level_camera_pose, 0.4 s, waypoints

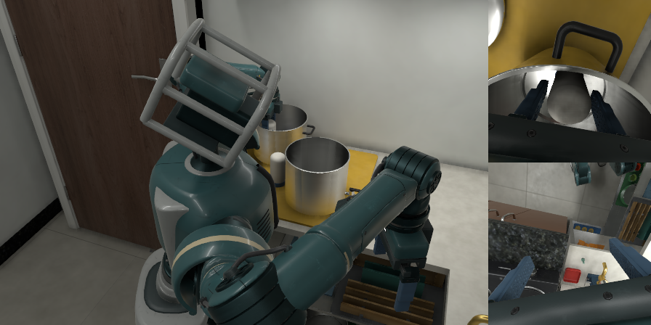R 217 598 520, 0 100 0, -4 0 100, 110. L 54 850 1419, -1 100 0, 37 0 93, 61. Base. Camera 951, -2 57 82, 100 4 0
R554650380500600500496500600110 L513712605499600500537500593061 B500500500

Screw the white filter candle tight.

L514712605499600500537500593039
